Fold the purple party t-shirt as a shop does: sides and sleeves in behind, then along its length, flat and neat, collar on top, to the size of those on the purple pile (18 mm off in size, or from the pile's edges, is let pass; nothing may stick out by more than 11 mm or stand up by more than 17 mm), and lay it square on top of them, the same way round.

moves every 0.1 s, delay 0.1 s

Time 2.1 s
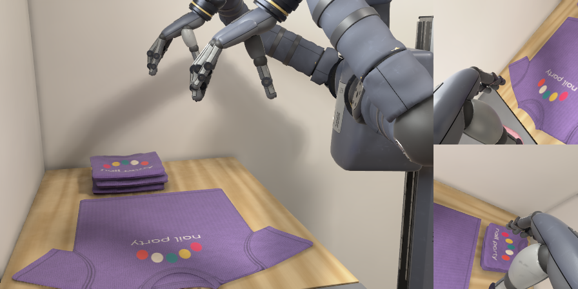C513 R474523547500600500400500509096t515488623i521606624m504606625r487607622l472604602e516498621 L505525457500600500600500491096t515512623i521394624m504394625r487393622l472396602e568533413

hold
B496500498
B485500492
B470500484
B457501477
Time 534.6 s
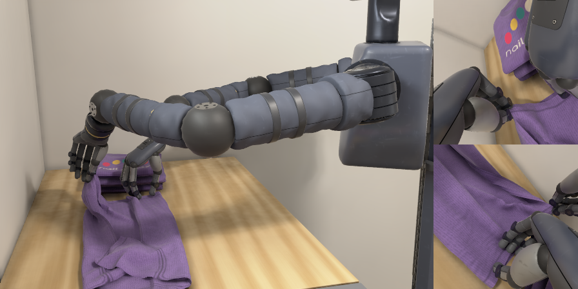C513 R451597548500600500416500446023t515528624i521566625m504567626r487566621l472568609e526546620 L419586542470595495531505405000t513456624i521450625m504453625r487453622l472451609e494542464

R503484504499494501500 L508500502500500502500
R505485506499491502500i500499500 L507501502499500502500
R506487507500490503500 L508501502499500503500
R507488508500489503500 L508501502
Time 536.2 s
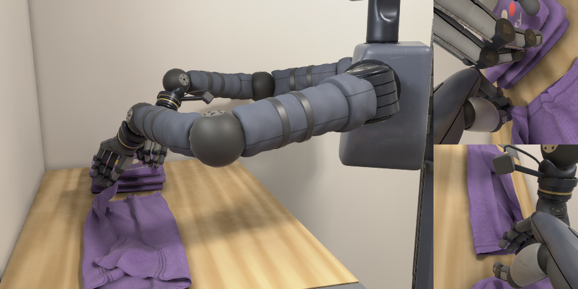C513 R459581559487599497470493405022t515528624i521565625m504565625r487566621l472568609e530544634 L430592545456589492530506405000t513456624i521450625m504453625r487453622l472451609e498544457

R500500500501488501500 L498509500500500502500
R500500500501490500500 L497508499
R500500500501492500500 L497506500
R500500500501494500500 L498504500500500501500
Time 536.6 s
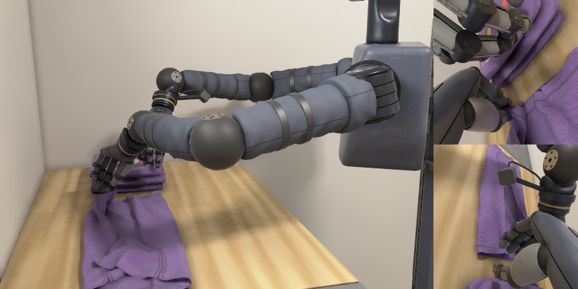C513 R459581559487599497487495401022t515528624i521565625m504566625r487566621l472568609e529545631 L430595545454588492530506405000t513456624i521450625m504453625r487453622l472451609e498546457

hold
L500501500
hold
L500500500
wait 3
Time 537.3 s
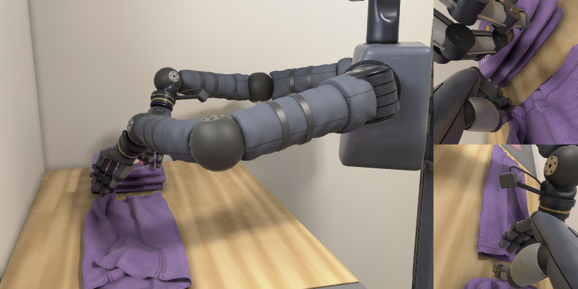C513 R459581559487599497490495401022t515528624i521565625m504566625r487566621l472568609e528545629 L429596545453588492530507405000t513456624i521450625m504453625r487453622l472451609e498546457

L500499499
hold
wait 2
R501499502 L501499501
R503498504 L501498501499500501500
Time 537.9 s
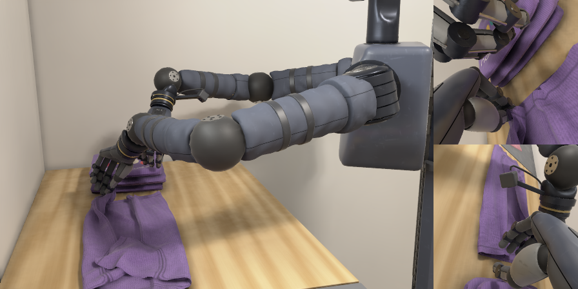C513 R459581559487599497490496401022t515528624i521565625m504566625r487566621l472568609e528545629 L429596544453588492530507405000t513456624i521450625m504453625r487453622l472451609e498546457

R505497506 L501497500499500503500
R507497507 L501496500500500503500
R508496509 L502495500500500503500
R510496510500499501500 L502494501499499504500
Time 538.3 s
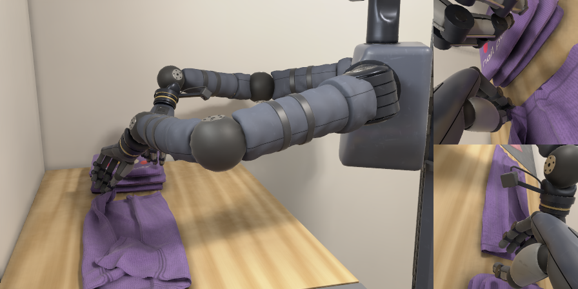C513 R461580562487599497490496401022t515528624i521565625m504566625r487566621l472568609e529545632 L429595544450586491530507405000t513456624i521450625m504453625r487453622l472451609e498546457

R511496511 L502493501498499506500
R512496510500500500500 L504492501498500508500
R512496509 L505492500498500510500
R511497508e507497513 L505493500498500511500
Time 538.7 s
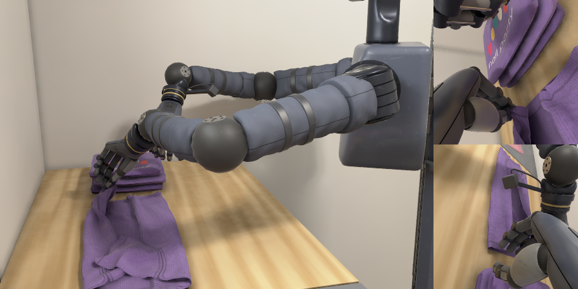C513 R466578566486599497491496401022t515528624i521565625m504565625r487566621l472568609e532545639 L430591545442581488530508405000t513456624i521450625m504453625r487453622l472451609e499547456

R509498506 L505495501497500512500
R506499504 L505497501497499512500
R504500502 L505498502498500511500
R502499501 L505499501498500509500
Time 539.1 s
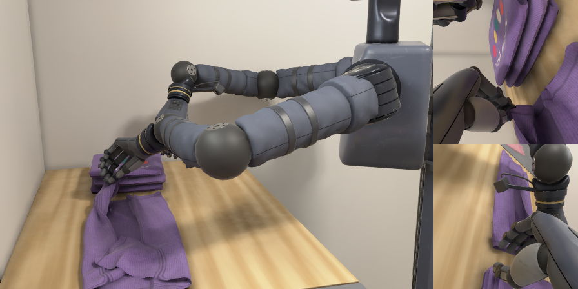C513 R469578569486599497491496401022t515528624i521565625m504565625r487566621l472568609e535544643 L432589545429569485529509405000t513456624i521450625m504453625r487453622l472451609e500549454

L504500501499500507500
L503500501499500505500
hold
hold
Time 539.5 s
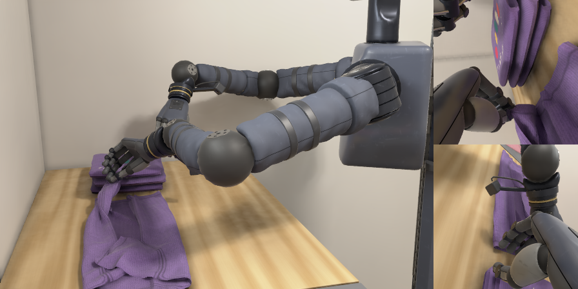C513 R469578569486599497491496401022t515528624i521565625m504565625r487566621l472568609e535544644 L433588545423562484527510404000t513457624i521450625m504453625r487453622l472451609e501552454

hold
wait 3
L501500500500500501500
L502501501
L504503502500500501500
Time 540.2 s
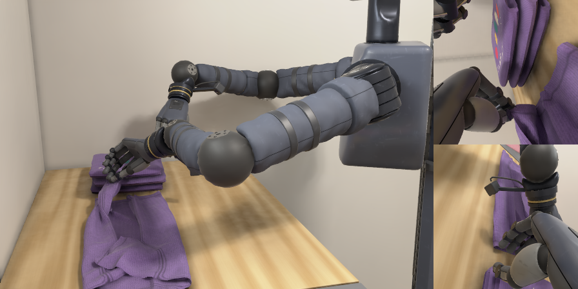C513 R469578569486599497491496401022t515528624i521565625m504565625r487566621l472568609e535544643 L433589545422561484527510404000t513457624i521450625m504453625r487453622l472451609e501552454

L505503503500500502500
L505503503500500503500
L505504503
L504505503499499502500
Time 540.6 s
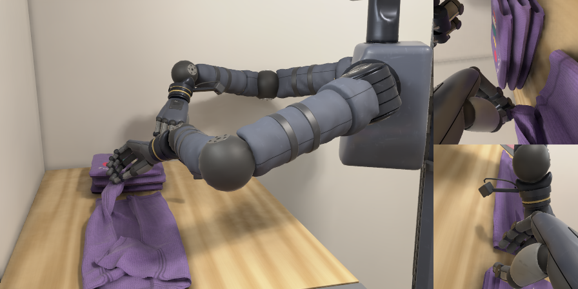C513 R469578569486599497491496401022t515528624i521565625m504566625r487566621l472568609e535544643 L435590547421559484527511404000t513457624i521450625m504453625r487453622l472451609e501554454

L503504503
L503503502
L502502501
R501500500
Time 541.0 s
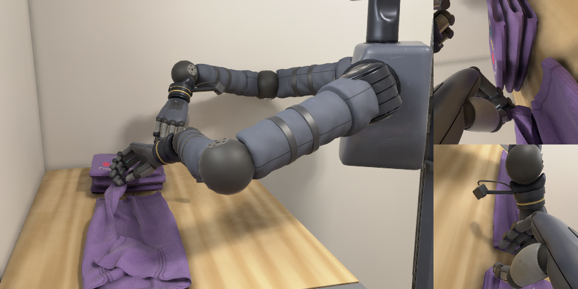C513 R469578569486599497491496401022t515528624i521565625m504565625r487566621l472568609e535544643 L436592548420558483528510404000t513457624i521450625m504453625r487453622l472451609e501556455

hold
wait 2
L501500500t503489496i499508497m500502499r500498500l499497501
Lt502503499i500495500m499493501r499489501l498490502
L501500500t502517501i501479502m500480501r499479502l499479501
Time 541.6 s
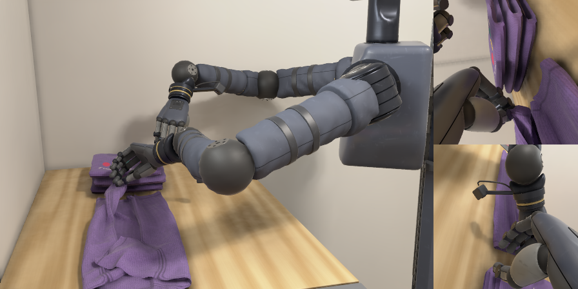C513 R469578569486599497491496401022t515528624i521565625m504566625r487566621l472568609e535545644 L437592548420558483528510404000t513457624i521450625m504453625r487452622l472451609e501556455

L501499500t502524501i500477501m499476501r500480500l501475499
L502498500t502523500i500479497m501482499r501488499l502484498
L502497500t500511500i500490498m500489499r501492498l502492499
R500500500 L501496501i500496499r500494499
